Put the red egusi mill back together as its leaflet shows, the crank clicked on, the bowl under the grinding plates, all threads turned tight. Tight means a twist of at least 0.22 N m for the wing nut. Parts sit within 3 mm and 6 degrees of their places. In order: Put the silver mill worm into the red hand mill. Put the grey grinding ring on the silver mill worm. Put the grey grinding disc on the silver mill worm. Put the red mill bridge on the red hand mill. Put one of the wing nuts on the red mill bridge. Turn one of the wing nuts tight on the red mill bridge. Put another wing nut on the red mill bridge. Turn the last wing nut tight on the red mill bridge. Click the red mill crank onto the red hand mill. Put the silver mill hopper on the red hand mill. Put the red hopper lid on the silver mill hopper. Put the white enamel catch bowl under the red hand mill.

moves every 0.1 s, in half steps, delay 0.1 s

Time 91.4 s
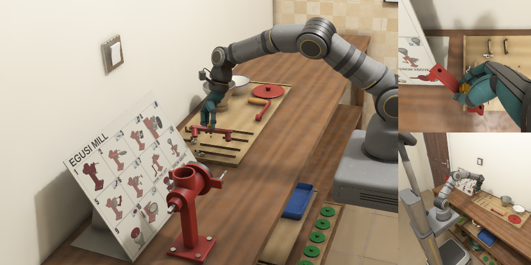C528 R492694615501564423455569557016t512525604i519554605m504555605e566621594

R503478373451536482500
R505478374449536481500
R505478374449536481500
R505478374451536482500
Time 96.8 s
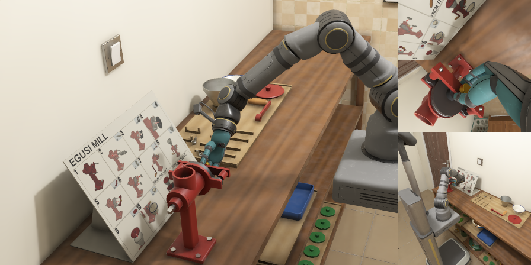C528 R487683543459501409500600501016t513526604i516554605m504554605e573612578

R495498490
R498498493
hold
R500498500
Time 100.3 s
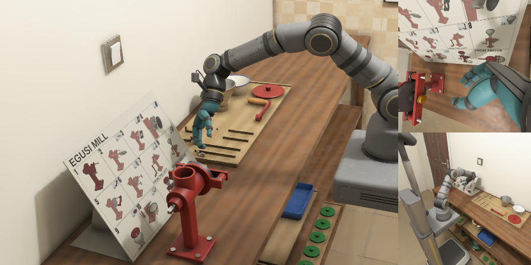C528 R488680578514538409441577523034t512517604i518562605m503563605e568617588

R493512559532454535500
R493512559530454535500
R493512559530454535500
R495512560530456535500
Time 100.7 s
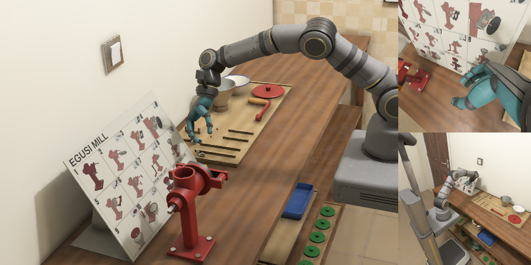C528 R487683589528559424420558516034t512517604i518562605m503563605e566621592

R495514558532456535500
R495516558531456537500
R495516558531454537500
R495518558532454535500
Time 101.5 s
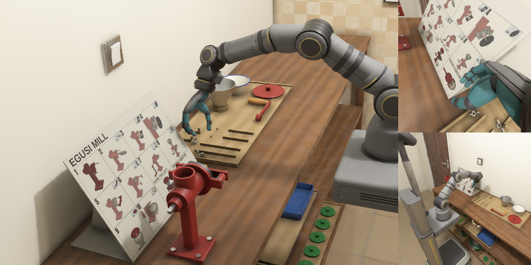C528 R485692611524592469404518480034t512517604i518562605m503563605e566623598

R500542558532454535500e501508520
R499544555530456535500
R500542551527460531500
R501538543522466526500
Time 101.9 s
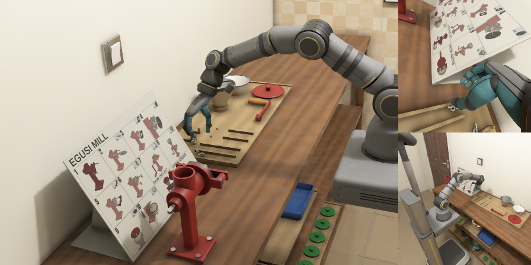C528 R485698620511599489409505459034t512517604i518562605m503563605e566624601

R501528532516476519500
R500518522512484513500
R500510511
R500504504
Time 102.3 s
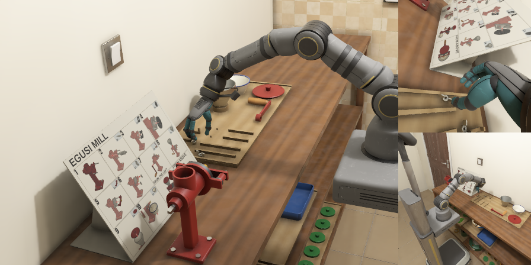C528 R484703626500600500415500447034t512517604i518562605m503563605e566626605

hold
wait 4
R501500498
hold
hold
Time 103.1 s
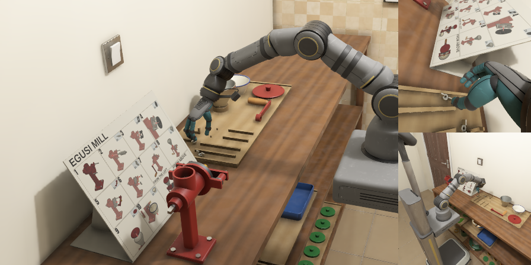C528 R484704626500600500416500446034t512517604i518562605m503563605e566626605

hold
R499504502t500501500i500499500m500499500
R499512502500498500500i500500501m500500501
R499526502t501508499i500496500m500498500
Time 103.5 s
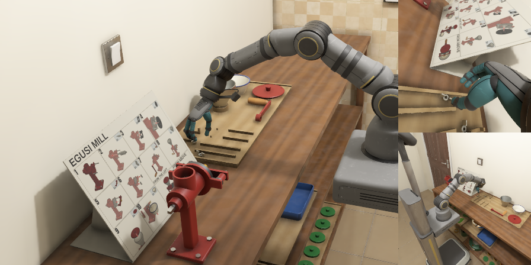C528 R484705626500600500416500446033t513517604i518562605m503563605e566627606

R499538502t500501500i500498500
R497546501t500504500i500496499m500497499
R497550501t501512497i500490497m500494498
R500544500499500502500t500499500i500499500m500499500
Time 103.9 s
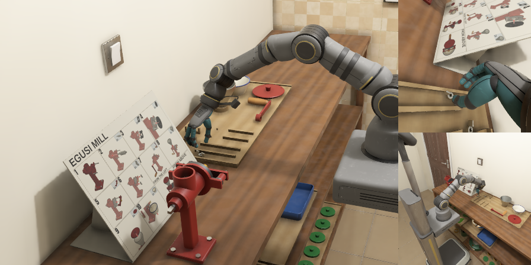C528 R484712626500600500416500446024t513522604i518557605m503560605e564630607

R502534501t500508498i500495499m500497499
R502522501t499494502i500505502m500501501
R500514500
Ri500504501
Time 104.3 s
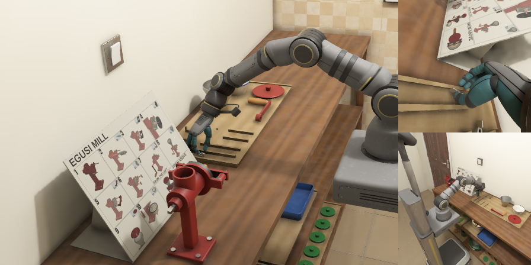C528 R484717626500600500416500446022t513523604i518557605m503559605e563633608

hold
hold
R502500501500488500500t500504500i500497500m500498500
R502500501500476500500t500506500i500495500m500496500
R501502503500468500500t500506500i500495500m500495500
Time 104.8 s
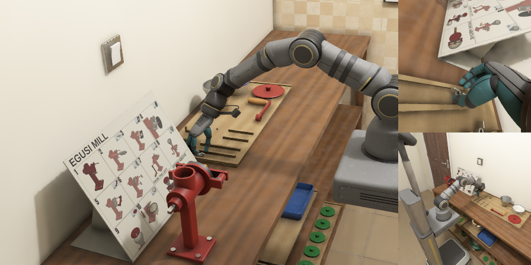C528 R484718626499600500418499443023t512522605i518557605m503558605e563634609

R501502503500468500500t500505500i500495500m500495500
R501502503500478500500t500505500i500495500m500495500
R502500501500488500500t500505500i500495500m500495500
Rt500505500i500494500m500495500
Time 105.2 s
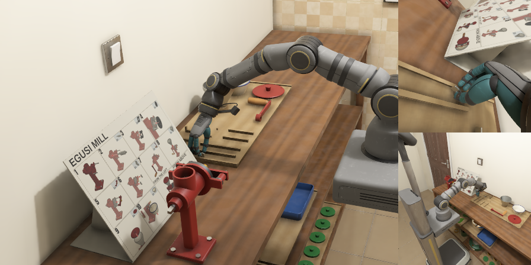C528 R484718626499600500429500430011t513529605i518551606m503552605e562639611

Rt500505500i500494500m500495500
Rt500505500i500494500m500495500
Rt500505500i500494500m500495500
Rt500503499i500497499m500499500
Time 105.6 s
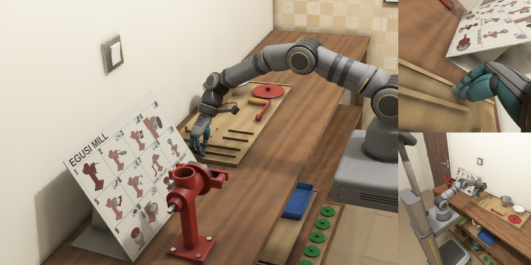C528 R484718626500600500430500429002t512533605i518546606m503547606e562639611

Rt501507497i499495498m500499499
R498500506t501511496i499494497m500499498
R496500509i499496498
R490498515t502511496i500497498
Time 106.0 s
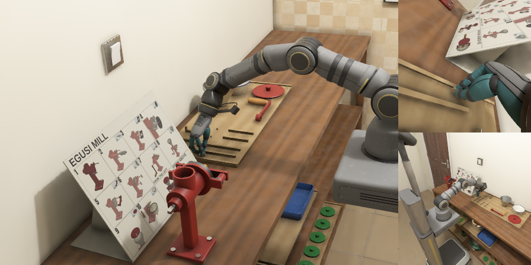C528 R484718626500600500430500429000t512532605i518543606m503547605e562639611

R482498519
R475498521
R473498522
R474498524
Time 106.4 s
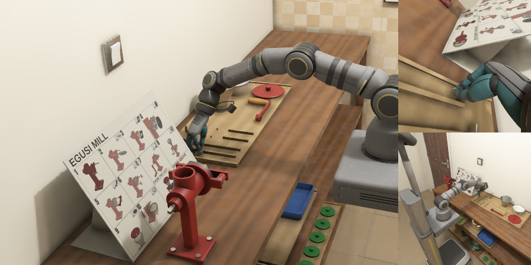C528 R481718629500600500430500429000t511532605i518543606m503547605e560644612

R473498526
R480500525
R489500517
R498500510e503570510
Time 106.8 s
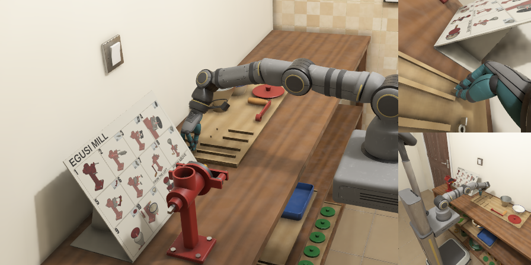C528 R476718633500600500430500429000t512532605i518543606m503547605e559658614

Re502544505
hold
hold
hold
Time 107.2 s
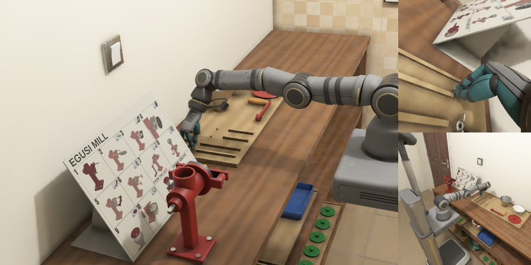C528 R476718634500600500430500429000t512532605i518543606m503547605e560667615

R497498503500510500500t504511497i499497498
R496498505500518500500
R493500506500530500500
R493500506500538500500
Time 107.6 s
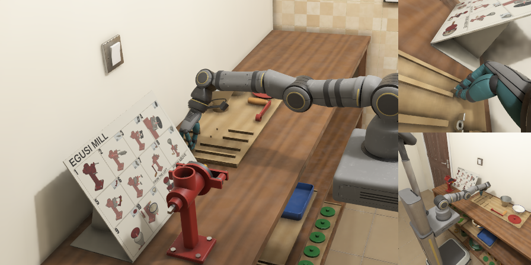C528 R476718635500600500425500434000t512532605i517543606m503547605e561671615

R493502506499544502500
R493500506503548503500
R496500505504548506500
R499498504506546507500
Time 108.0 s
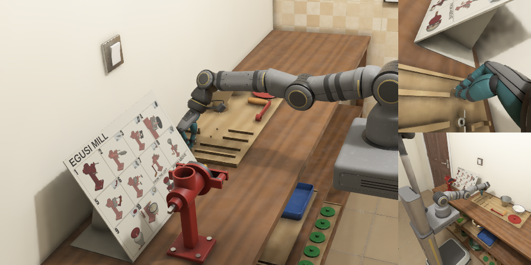C528 R474718636503600497413501451000t512532605i517543606m503547605e561667614

R504500500505536508500
R507498498507530509500
R508498496509526510500
hold
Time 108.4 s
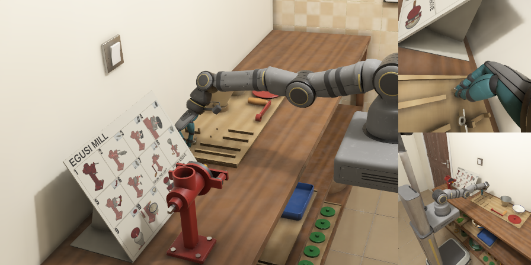C528 R472718637505600496406503467000t512532605i517543606m503547605e561665613

R513498494
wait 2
R505498498504508506500t502507498i500498499m500499500
R500498500501502503500t500501500i500499500m500499500e474386484
R499498502500500500500t500499500i500501500m500501500e473394486
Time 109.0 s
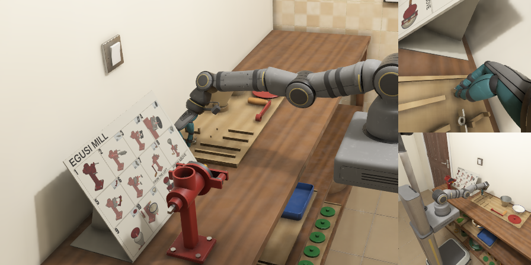C528 R471719636505600496406503467001t512531605i517543606m503547605e561663613

Rt500499500i500502501m500502500e480414486
Rt500500499i500503501m500504500e496472492
R503496503t500499499i500504501m500504500e503498499
R503498499501496503500t501494499i499511500m500508500e504502500
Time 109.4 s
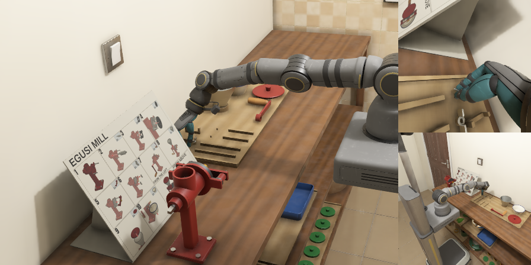C528 R471718638505600496405503468005t512529605i517545606m503549605e558652612

R504498500503492503500t501492499i500511499m500509500e504506501
R504500501504486506500t501494500i500512500m500506501e505510504
R503502503504482508500t500497500i501506499m500502501
R503504503504482508500
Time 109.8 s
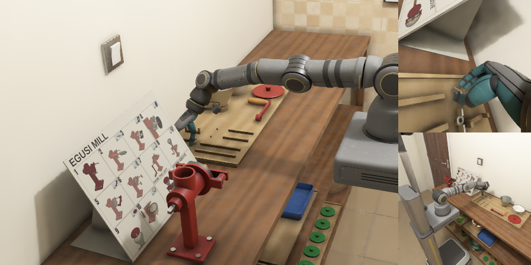C528 R471718638503600498407502463021t513523604i517556606m503557605e558653612

R504508501504484506500m500499500e504516508
R503508503503488503500e500510504
R502508501
hold
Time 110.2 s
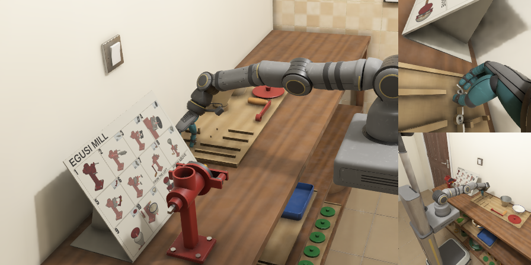C528 R472720638500600500411500454022t513522605i518557605m503557605e559656614

Ri500499500
hold
hold
R499500502t500503500i500497500m500497500
Rt500505500i500495500m500495500
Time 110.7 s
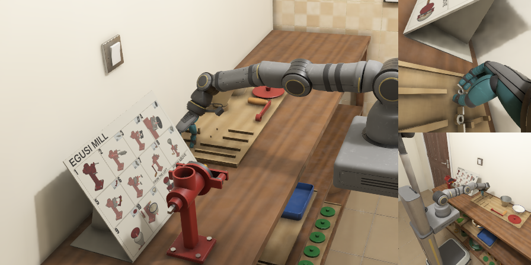C528 R472720638500600500411500454021t513522605i518556605m503557605e559656614

R501502503t500505500i500495500m500495500
Rt500505500i500495500m500495500
Rt500505500i500495500m500495500
Rt500505500i500495500m500495500
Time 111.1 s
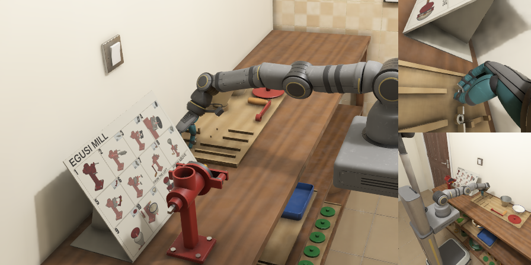C528 R472721638500600500411500454011t513528605i518550606m503551606e559658614

Rt500502499i500498499m500499499
Rt500506498i500497499m500498499
Rt501509497i500495498m501498498
hold
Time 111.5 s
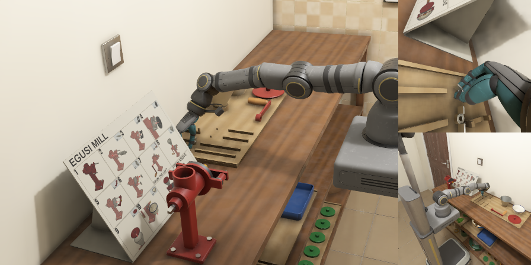C528 R472721639500600500411500454008t513529605i518548605m503550606e559658614

Rm501496498
R500496500t500507498
R500490500t500505499i499497499m500496499
R501482498
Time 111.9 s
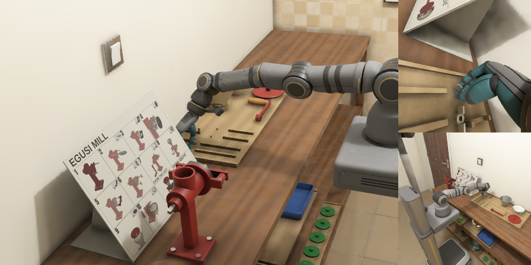C528 R472720639500600500411500454007t513529604i518548605m504550605e559658614

R504466495498502499500t500506498
R509448486494506498500
R518430470488512493500
R526422454478518490500
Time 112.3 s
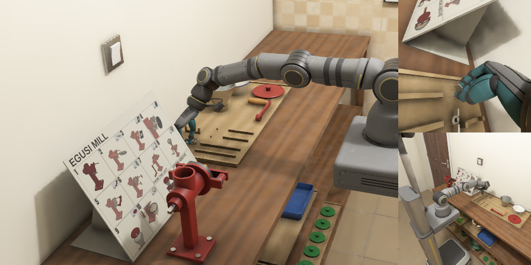C528 R473713636501600497410500457007t513529604i518548605m503550606e558643611

R534424438470524484500
R540432427464530482500t500507498
R540440421461534479500i500496498m500496498
R537446420461534479500t500508497
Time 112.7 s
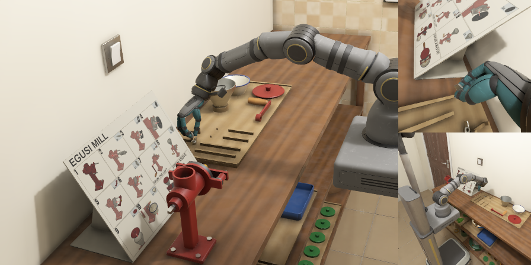C528 R478702626507598480405501470007t513529604i518548605m503550606e559629607

R530452421459534478500
R524460426458534480500
R518466430458534480500t500508498i499496499
R515470433458534480500
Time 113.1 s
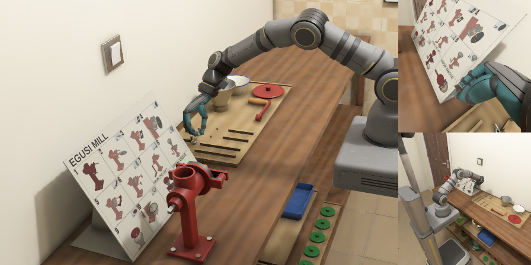C528 R484693611512588454401508490006t513530604i518547605m503550605e563617601

R510472433458534480500e511474476
R508476433458534480500
R508478434461534479500
R508478433461534479500
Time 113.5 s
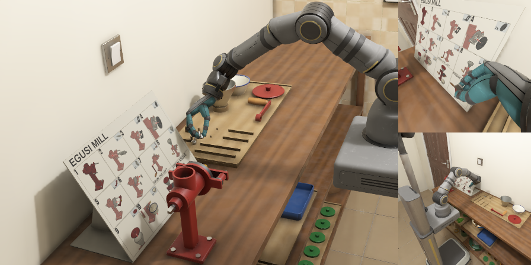C528 R486687597509570429403522509006t513530604i517547605m503550605e566610596

R508478434460534481500
R508478434458534480500
R508478434458534480500
R506480434458534480500
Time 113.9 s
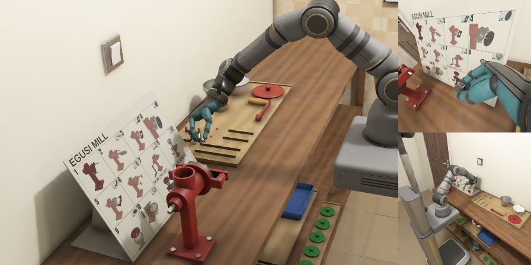C528 R486683584499550413410537522006t513530604i517547605m503550605e569606594

R504484433460534481500
R499488435460534481500
R493494438460534481500
R488498442460534481500
